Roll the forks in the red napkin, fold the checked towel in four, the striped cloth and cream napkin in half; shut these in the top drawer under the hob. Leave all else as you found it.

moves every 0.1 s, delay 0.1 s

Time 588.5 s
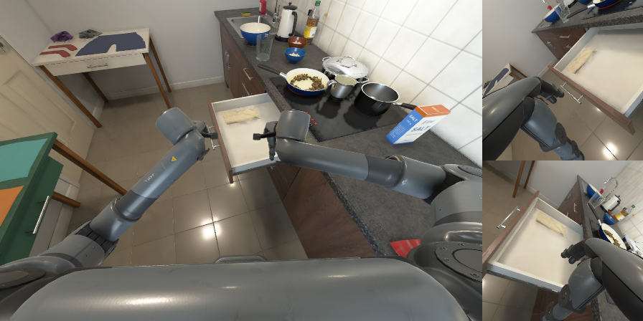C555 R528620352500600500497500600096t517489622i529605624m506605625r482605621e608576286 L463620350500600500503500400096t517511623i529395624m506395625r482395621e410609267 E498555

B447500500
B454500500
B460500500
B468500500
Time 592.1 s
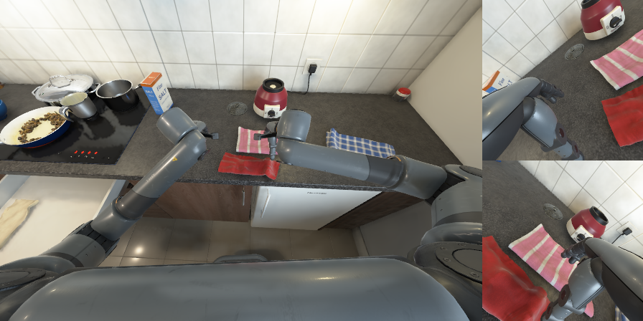C555 R528620352500600500497500600096t517489622i529605624m506605625r482605621e607576283 L463620350499600500503500400096t517511623i529395624m506395625r482395621e409609262 E498555

R498500500 L498500500 B504499477
B502499485
B501499493
R499499499 L499499498
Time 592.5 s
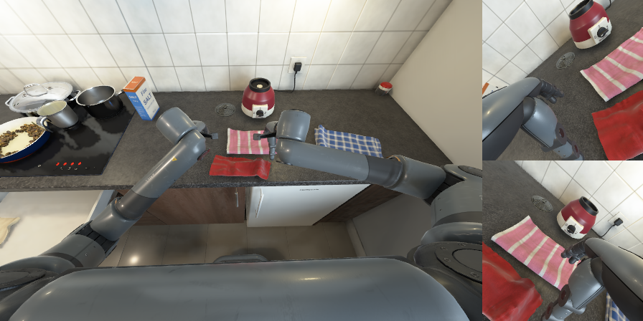C555 R528620351500600500497500600096t517489622i529605624m506605625r482605621e608576282 L463620350499600500503500400096t517511623i529395624m506395625r482395621e410609263 E498555

hold
hold
hold
hold
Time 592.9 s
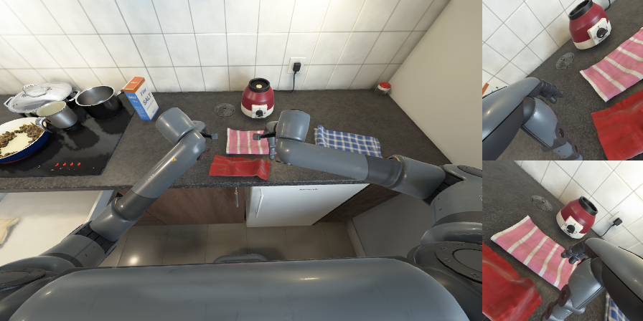C555 R528620352500600500497500600096t517489622i529605624m506605625r482605621e608576282 L463620350500600500503500400096t517511623i529395624m506395625r482395621e410609263 E498555

R499501498 L501501498500501500500 B500500500
R490505488499496500500 L508506491499504500500
R482510479499493500500 L515512483499508500500
R480512477499492500500 L517515481499510500500
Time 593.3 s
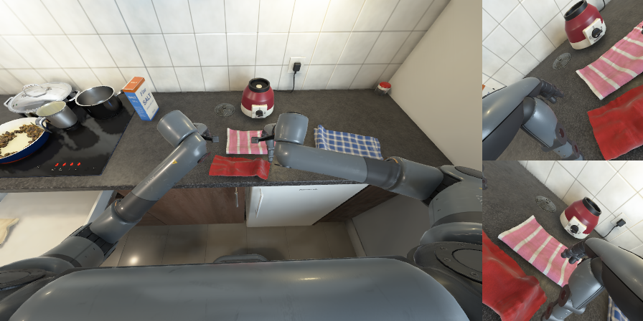C555 R525621348500600499494501600096t517489622i529605624m506605625r482605621e608577282 L465622347499600499499499400096t517511623i529395624m506395625r482395621e410609262 E498555

R481514479498491500500 L515516483499510500500
R485515485498491500500 L513517488498510500500
R488516490499492500500 L511518492498509500500
R491518494499495500500 L509519495
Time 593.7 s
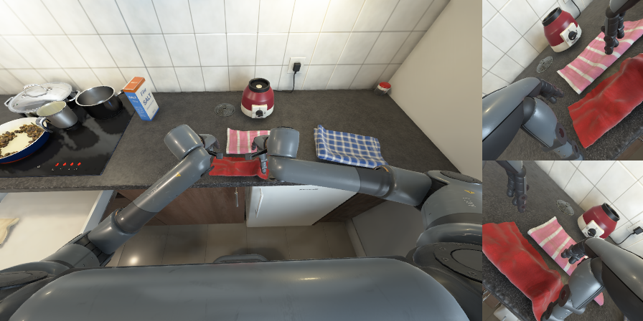C555 R518628341501600497481503598096t517489622i529605624m506605625r482605621e606580282 L472629341499600497483497401096t517511623i529395624m506395625r482395621e409610258 E498555

R493519497 L506519497500502499500
R495519498 L505520498
R497518499 L503519499500500500500
R499512499 L502511500
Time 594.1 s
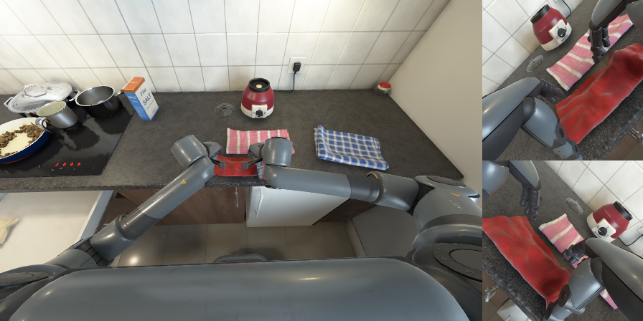C555 R515636339501600497478504597096t517489622i529605624m506605625r482605621e604585281 L474637339499600497480497402096t517511623i529395624m506395625r482395621e409612255 E498555

hold
R500500500
hold
R499501500 L499501499
